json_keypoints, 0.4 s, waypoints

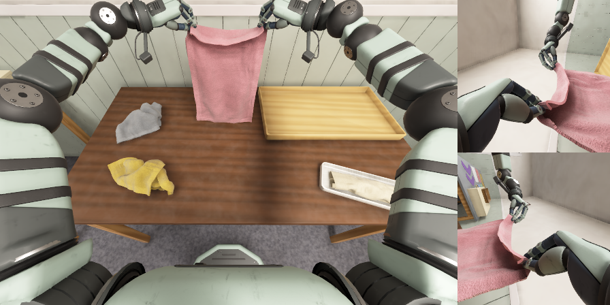R 703 -96 437, 64 53 -56, -2 74 67, 0, tips 11 32 105, 18 43 106, 2 43 106, -11 38 102. L 703 108 435, 64 -52 -56, 1 74 -67, 0, tips 14 -33 104, 18 -44 106, 2 -40 105, -11 -38 102. Base. Head 0 55. Camera 128 0 623, 57 0 -82, 0 -100 0
{"right": {"points": [626.3, -159.5, 504.4, 703.0, -103.8, 430.0, 702.6, -89.0, 443.5], "thumb": [11.1, 31.9, 104.8], "index": [17.9, 43.5, 105.9], "middle": [1.8, 43.3, 106.4], "ring": [-10.9, 38.1, 102.2]}, "left": {"points": [625.5, 170.2, 502.1, 702.8, 115.3, 427.9, 702.6, 100.5, 441.4], "thumb": [14.0, -33.0, 104.4], "index": [18.0, -43.9, 106.0], "middle": [1.8, -40.4, 104.8], "ring": [-10.7, -38.1, 101.9]}, "base": [0.0, 0.0, 0.000], "head": [0.001, 0.961]}

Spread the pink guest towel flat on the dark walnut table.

{"right": {"points": [626.4, -159.5, 504.3, 703.1, -103.9, 430.0, 702.7, -89.0, 443.4], "thumb": [17.4, 68.0, 84.2], "index": [15.3, 20.5, 93.6], "middle": [4.3, 31.0, 99.2]}, "left": {"points": [625.6, 170.2, 502.0, 703.0, 115.2, 427.9, 702.8, 100.4, 441.4], "thumb": [17.9, -66.4, 84.9], "index": [15.3, -20.0, 93.5], "middle": [4.6, -31.2, 99.1], "ring": [-10.5, -38.5, 102.5]}}
